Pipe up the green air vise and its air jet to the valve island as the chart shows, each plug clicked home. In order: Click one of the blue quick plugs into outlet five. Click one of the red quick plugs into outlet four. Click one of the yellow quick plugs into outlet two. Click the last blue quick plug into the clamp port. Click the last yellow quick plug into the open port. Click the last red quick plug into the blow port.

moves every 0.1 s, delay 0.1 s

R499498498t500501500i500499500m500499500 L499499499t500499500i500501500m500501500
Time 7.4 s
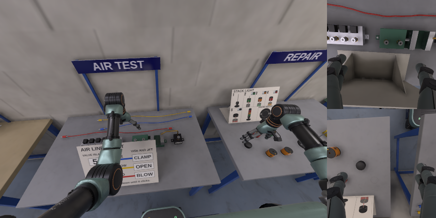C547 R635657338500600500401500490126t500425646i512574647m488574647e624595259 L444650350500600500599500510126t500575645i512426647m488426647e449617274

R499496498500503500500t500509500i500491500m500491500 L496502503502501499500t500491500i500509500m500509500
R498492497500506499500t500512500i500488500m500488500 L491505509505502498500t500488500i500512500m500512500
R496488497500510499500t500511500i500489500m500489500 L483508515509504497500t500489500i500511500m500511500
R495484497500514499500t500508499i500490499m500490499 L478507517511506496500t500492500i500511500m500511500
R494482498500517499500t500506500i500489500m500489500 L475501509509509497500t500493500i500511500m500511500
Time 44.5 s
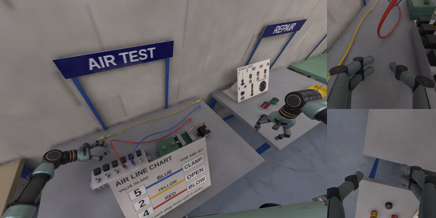C547 R636634334508600500433505574069t500456646i512542647m488542647e636570254 L413671328566558548552510415028t500523646i512478647m488478647e392618226

L492500513493501509500
L491500515492501511500
L490499517491502513500
L489499518490501515500
L489499519490501515500
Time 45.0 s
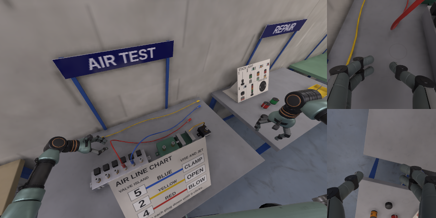C547 R637634334508600500433505574069t500456646i512542647m488542647e636570254 L407672336553577536548508413028t500523646i512478647m488478647e396619239

L489499518489501515500
L489499518489500516500
L490499517490500516500
L490498516490500515500
L490497516490500515500
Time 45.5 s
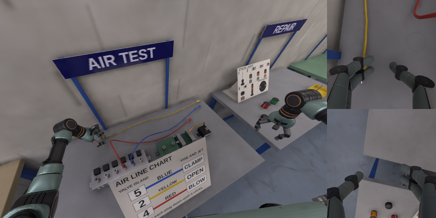C547 R636634334508600500433505574069t500456646i512542647m488542647e636569254 L401672346530594519546503411028t500523646i512478647m488478647e404618258

L491496516490500516500
L492495514490500516500
L494496512491499514500
L495500509493499512500
L496507506495500509500
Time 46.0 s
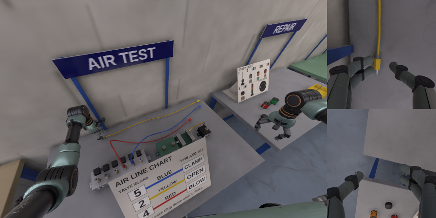C547 R636634334508600500433505574069t500456646i512542647m488542647e636569254 L397671353505600502546500411028t500523646i512478647m488478647e414613274

L498512503497501506500
L499509500
hold
hold
hold
L499501499t500497499i500502500m500502499
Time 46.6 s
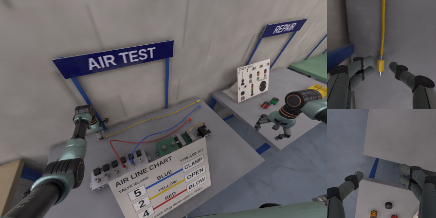C547 R636634334508600500433505574069t500456646i512542647m488542647e636569254 L396675354500600500546500411028t500523646i512478647m488478647e416611277

L498503499t500490497i500506498m500507498
L498504498t500496499i500502499m500503499
L497505498501500500500t500491497i500507498m500507498
L498505498t500503501i500499501m500498501
L499505498m500498501
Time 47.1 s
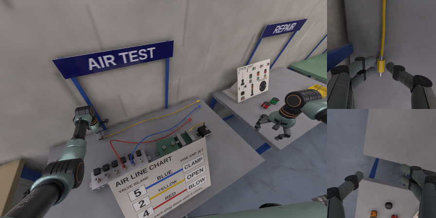C547 R636634334508600500433505574069t500456646i512542647m488542647e636569254 L396677353500600500546500411014t500515643i512483645m488484645e416612276

L500505498t500505502
L500503497
L501501496
L501500495
hold
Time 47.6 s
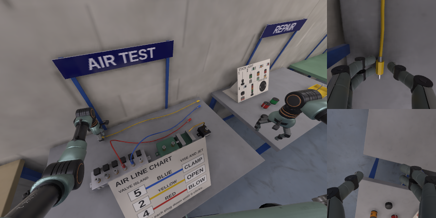C547 R636634334508600500433505574069t500456646i512542647m488542647e636569254 L396679352500600500546500411022t500520645i512481646m488481646e416613275

L499499499
L498500502
L498501502
L499502501
L499503499
